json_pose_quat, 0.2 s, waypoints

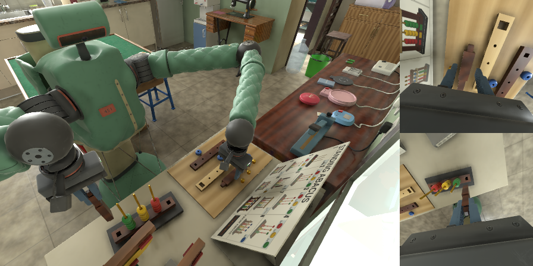R 535 -326 238, 0 1 -100, -32 -95 -1, 13. L 734 52 62, 0 0 -100, -98 20 0, 42. Camera 877 -355 675, -41 58 -70, 81 58 0
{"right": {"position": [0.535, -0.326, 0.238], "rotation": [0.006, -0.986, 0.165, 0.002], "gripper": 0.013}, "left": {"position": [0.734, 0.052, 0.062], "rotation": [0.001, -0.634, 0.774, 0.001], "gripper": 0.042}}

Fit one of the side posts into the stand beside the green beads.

{"right": {"position": [0.542, -0.335, 0.219], "rotation": [-0.001, -0.987, 0.163, -0.001], "gripper": 0.000}}
